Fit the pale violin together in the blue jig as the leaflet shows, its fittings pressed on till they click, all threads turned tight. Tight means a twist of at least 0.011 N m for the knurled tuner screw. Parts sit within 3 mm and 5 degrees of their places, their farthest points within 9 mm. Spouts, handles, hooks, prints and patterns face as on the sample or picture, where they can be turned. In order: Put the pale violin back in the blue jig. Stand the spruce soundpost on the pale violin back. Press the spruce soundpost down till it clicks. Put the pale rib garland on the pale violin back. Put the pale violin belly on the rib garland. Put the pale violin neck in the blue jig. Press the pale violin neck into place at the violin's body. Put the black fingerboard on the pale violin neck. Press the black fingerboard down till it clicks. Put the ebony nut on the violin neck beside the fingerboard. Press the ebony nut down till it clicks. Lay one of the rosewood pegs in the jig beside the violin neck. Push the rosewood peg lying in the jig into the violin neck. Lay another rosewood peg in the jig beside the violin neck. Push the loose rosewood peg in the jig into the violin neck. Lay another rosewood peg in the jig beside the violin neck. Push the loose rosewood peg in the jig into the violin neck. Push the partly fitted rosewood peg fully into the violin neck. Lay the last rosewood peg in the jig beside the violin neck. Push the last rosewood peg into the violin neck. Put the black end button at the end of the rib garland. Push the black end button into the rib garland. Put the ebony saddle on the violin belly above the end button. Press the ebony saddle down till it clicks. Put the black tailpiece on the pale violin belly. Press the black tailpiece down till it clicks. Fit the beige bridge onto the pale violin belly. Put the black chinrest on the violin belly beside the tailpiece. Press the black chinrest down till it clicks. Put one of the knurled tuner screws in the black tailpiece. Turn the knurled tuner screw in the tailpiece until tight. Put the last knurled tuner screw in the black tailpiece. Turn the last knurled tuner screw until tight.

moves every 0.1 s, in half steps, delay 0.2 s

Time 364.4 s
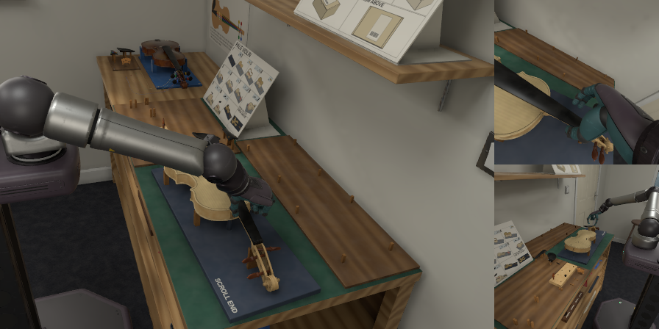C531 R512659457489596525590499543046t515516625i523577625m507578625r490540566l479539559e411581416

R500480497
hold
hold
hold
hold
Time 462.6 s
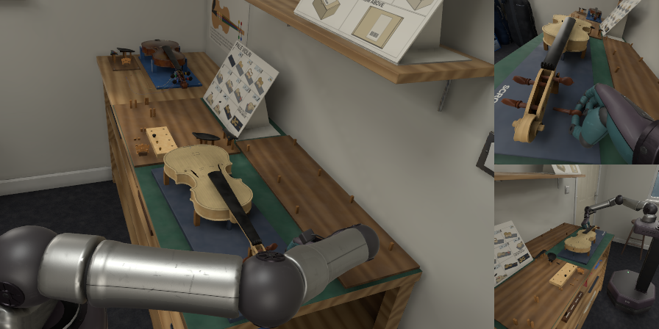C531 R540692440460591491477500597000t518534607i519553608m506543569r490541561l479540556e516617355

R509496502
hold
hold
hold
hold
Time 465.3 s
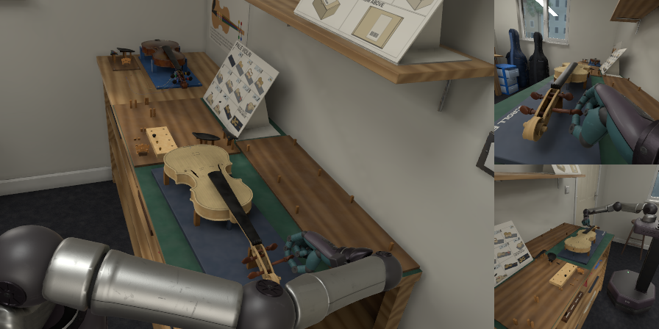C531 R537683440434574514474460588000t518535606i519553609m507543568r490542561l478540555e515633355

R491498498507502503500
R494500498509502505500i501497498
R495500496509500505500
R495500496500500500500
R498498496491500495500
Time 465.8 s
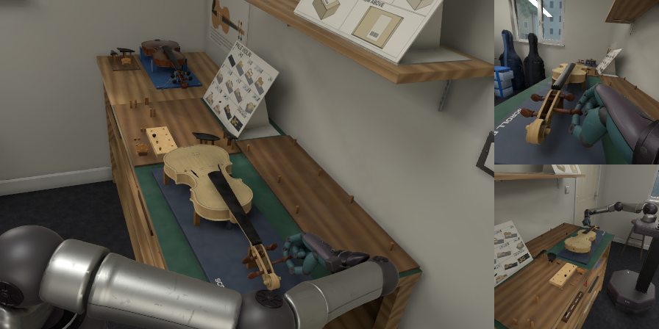C531 R536683439433572518478457587000t518535606i519553608m507543568r490542561l478540555e515634352

R497496497483500492500
R497496497482500491500
R496498499t499500500
R496500499498500499500
R496500499506500502500
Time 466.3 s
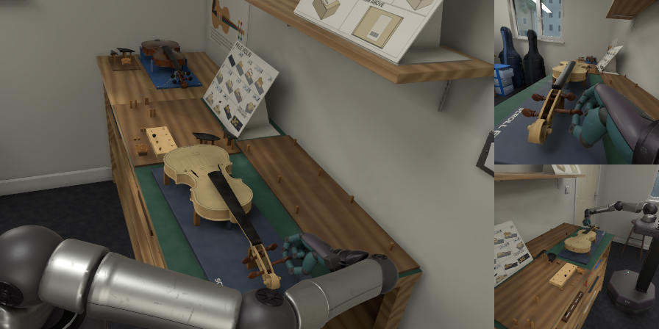C531 R536683439435575513476464590000t518535606i519553608m507543568r490542561l478540555e515630352

R496500499510500503500
R497498497507500503500
hold
hold
hold
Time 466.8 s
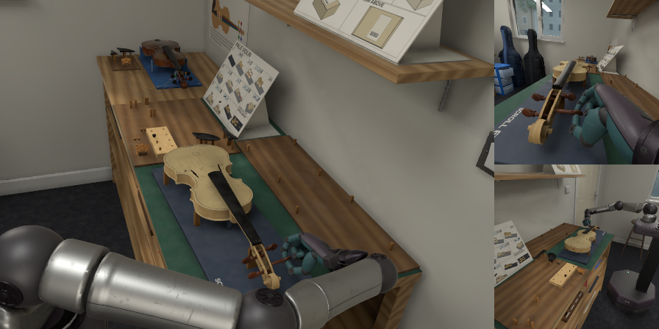C531 R535683439434574515477461589000t517535606i519553608m507543568r490542561l478540555e515632351

R496496499506502502500t501501500
R496494499512504504500i500497498m500501499r500500499
R494496498515504507500t501502499l501501499
R493498499515502507500t501503499i501496498m500501498r500500498l501501498
R494502498502502501500t501503498i501495497m500500497r500501497
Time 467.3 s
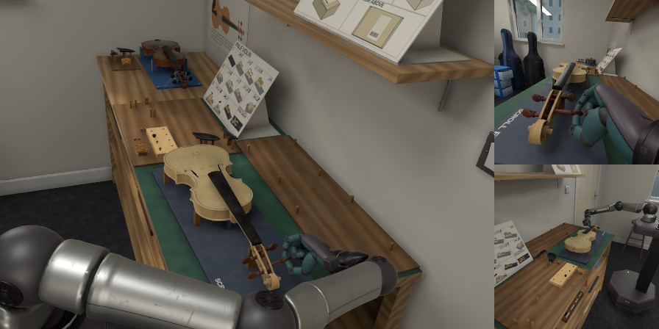C531 R535682439433572519478457588000t517535606i519552608m507544568r490542560l478540555e515634350

R495504496487500494500t501504499i501494497m500500497l500501498
R498502493473500486500t502504498i501494496m500500497r500501498
R498498493468500485500t502505498i502493496l500501499e504456498
R497496495i501493496
R494494498495500496500r500500499l500500499
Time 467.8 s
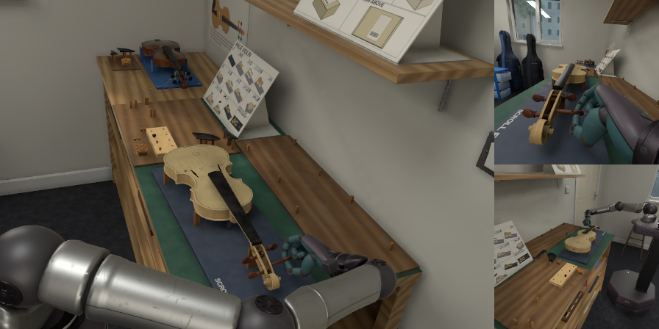C531 R535683438435574516478462590000t517535605i520552607m507545564r490543557l478542552e515630350

R493496499512500504500
R492498501519500508500
R493500499
R494502498503500503500
R495500496
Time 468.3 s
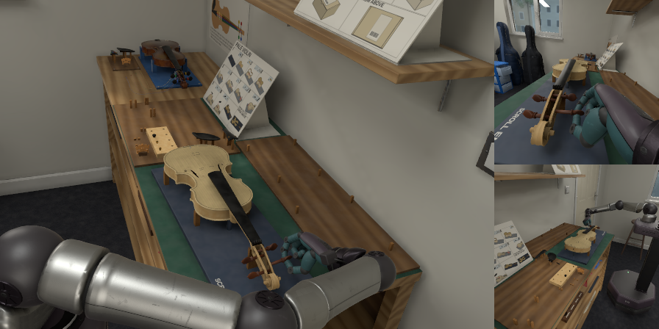C531 R535682438435574516478462590000t517536605i519552607m507545563r490543556l478542551e515632349

hold
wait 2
R496500499
R497502500t502503499i501495497
R498502499t500501500i500498499
R497502497t500499500i500501500
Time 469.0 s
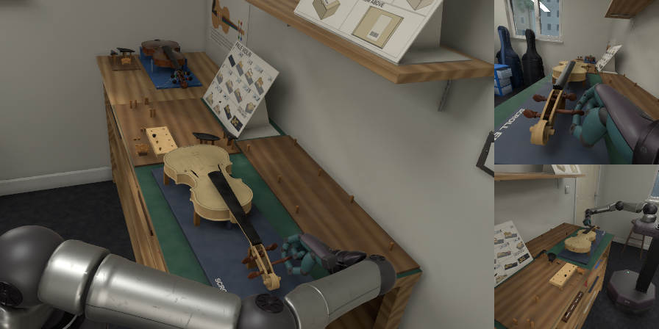C531 R535683438434574516478462590000t517536605i519552607m507545563r490543556l478542551e515632349

Rt500497500i500503500
Rt500495500i499505500
Rt501492502i499511500m500499505r500500503l500499504
Rt501496501i499508500m500500506r500499504l500499503
Rt501501500m500500506r500498507l501498506
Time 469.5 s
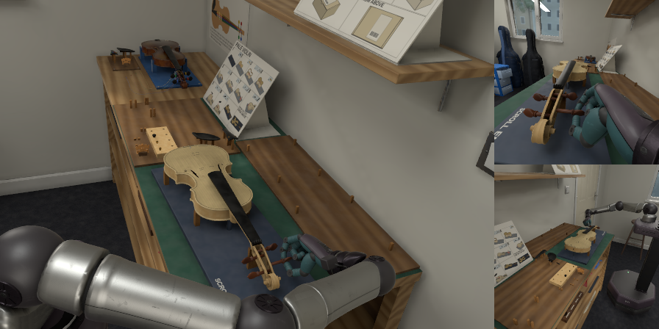C531 R534683438434574516478462590004t516531605i518557608m507544563r490543556l478542551e515632349

Rm500500506l500499503
R500498497t500502500m500499505r499501503l500500503
R500500497r500500502l500500502
Rr500500502
R500500497
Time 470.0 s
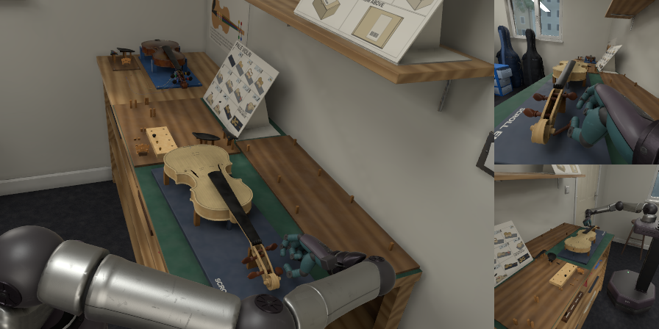C531 R535683438435574516478462590008t517531606i518563608m507543573r490541564l478540557e515632349

R503498500r500499501l501500501
R509498502
R513498506
R517498508
R518498509
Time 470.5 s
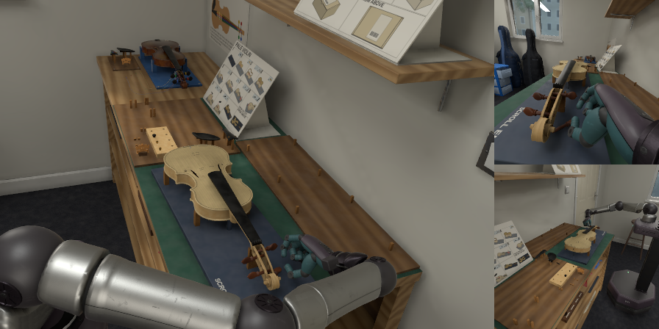C531 R536683438435574516478462590007t517531606i518563608m507543574r490540566l479539559e515632351

R518496509
R518496509
R517496508
hold
hold
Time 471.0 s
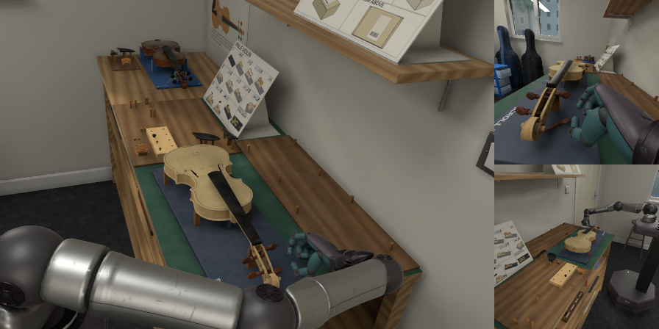C531 R540683440435574516478462590007t517531606i518563608m507543574r490540566l479539559e516633357

hold
R498500499
hold
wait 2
R493504499493496492500t500494500i499506500
R488508498486492486500t500491502i499508500
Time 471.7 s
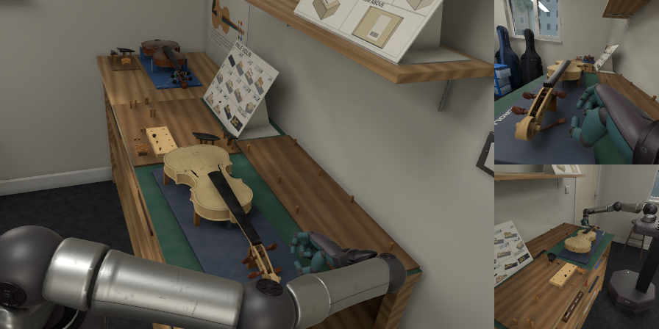C531 R541683441435574516478462590007t517531606i518563608m507543574r490540566l479539559e516633358

R482514501476488478500t499492501
R479518501470486473500t500497500
R474522500465484470500t500499499
R474524500464482468500t500500499
R473524499469484472500
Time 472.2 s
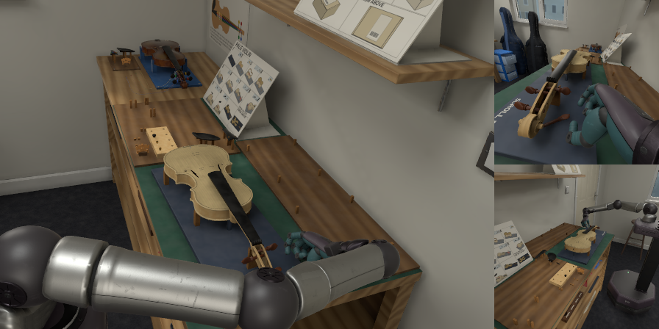C531 R538686440445583499467479592020t517522607i517571608m507543574r490540566l479539559e516626359

R474524500476488478500
R477522497484492487500
R481518495
R483514496
R485512496
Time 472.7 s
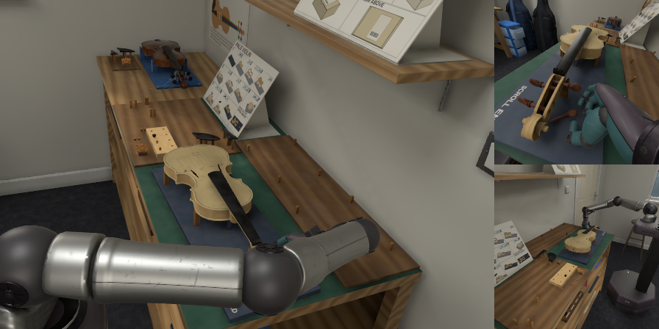C531 R534692439457588481458499591020t517522606i517571608m507543574r490540566l479539559e517619362

R490508497
hold
hold
hold
Rt500505500i500495500
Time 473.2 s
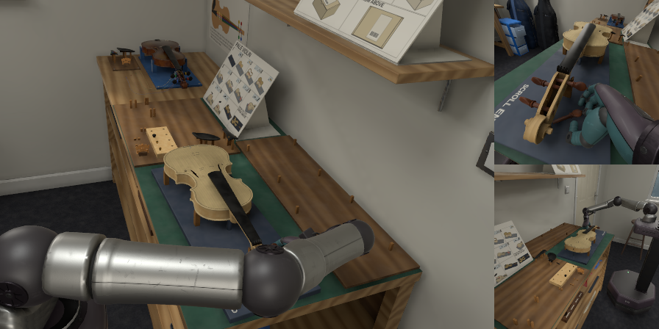C531 R532693439457588480458500591020t517522606i517571608m507543574r490540566l479539559e517619361

hold
Ri500495500
Ri500495500
Rt500501500i500495500
Rt501502500i501495500
Rt501503500i501495500
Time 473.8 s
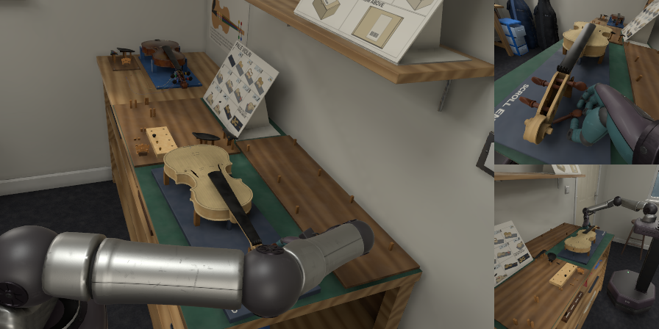C531 R532693439457588480458500591011t517528606i518564608m507543574r490540566l479539559e517619361

Rt500504500i500495500
Rt500500499i500499499
Rt500501499i501498498m500500498r500501498l500500499
Rt500503499i501496498m500500497r500500497l500500497
Rm500500497r500500497
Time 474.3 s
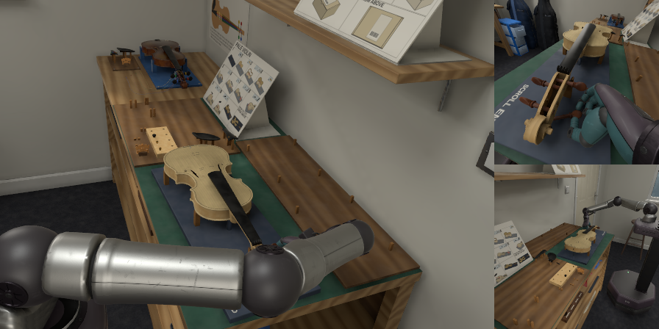C531 R532693439457588481458500591008t518529606i518561609m507543574r490540566l479539559e517619361

Rm500500497r500500497l500500498
Rt500502499i500498499r500501498
Rt500504501i500496501m500500504r500500504l500499503
Rt500504501
Rt500504501i501496501
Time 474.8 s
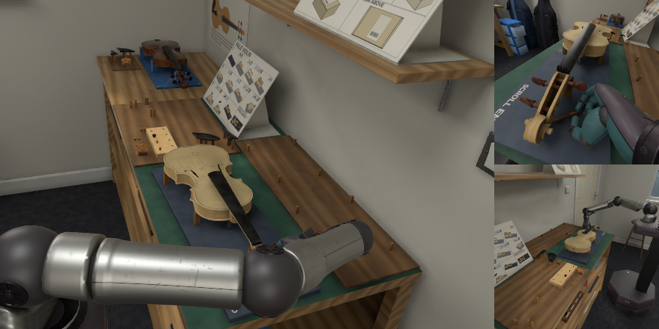C531 R532693439457588481458500591002t518533606i519556607m507543569r490541562l478540556e517619361

Rt500504500i501496500
Rt500499499i500499499
Rt500502497i500497497m500500499r500500499l501501499
Rt500504497i500496497m500500497r500500497l501501497
hold
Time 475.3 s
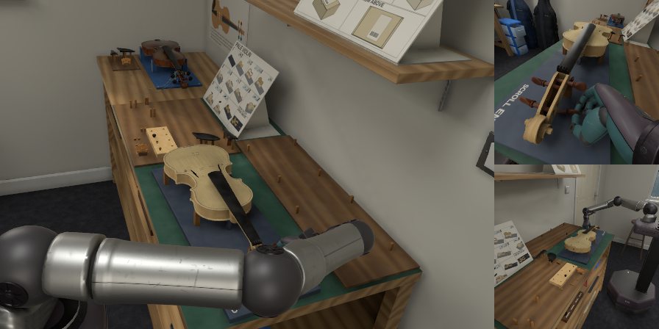C531 R532693439457588481458500591000t518535607i519553608m507543574r490540566l478539559e517619361

Rm500500497r500500497l501500497
Rt501504498i501496498m500500497r500500497
Rm500500497r500500497l500500498
R501498498m500500497r500500497l500500498
R506498499
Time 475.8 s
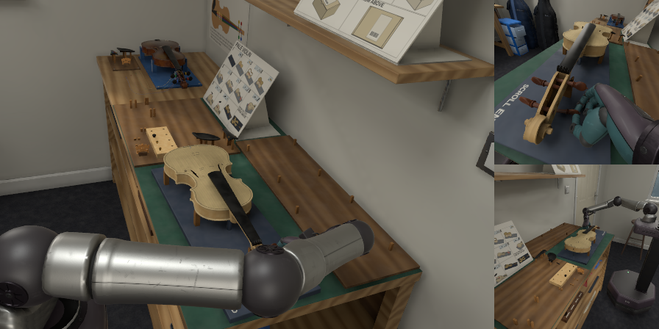C531 R532693439457588480458500591000t518536606i519552607m507543570r490540562l479539555e517619361

R513496500500502500500m500500497r500501497l500501498
R519498502500506500500
R524498502500508500500m500500497
R527498501500510500500m500501498r499501499l500501499
R527498501500510500500e501514508
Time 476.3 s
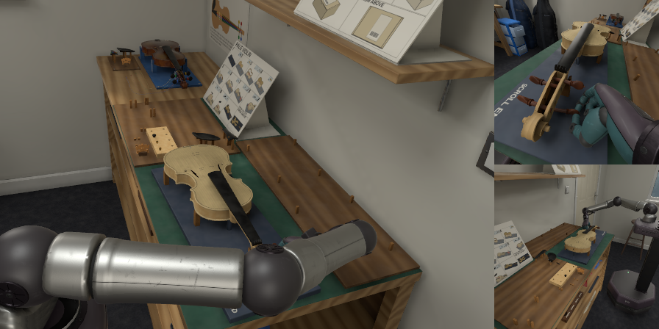C531 R535693439457588481460500592000t518536606i520552607m507543565r491541558l479540552e517620362

R529498503501510498500e500514510
R527498501501508498500m500501499r500501499l500501499e500512510
R524498502501508498500e500510510
R520500501498506499500
hold
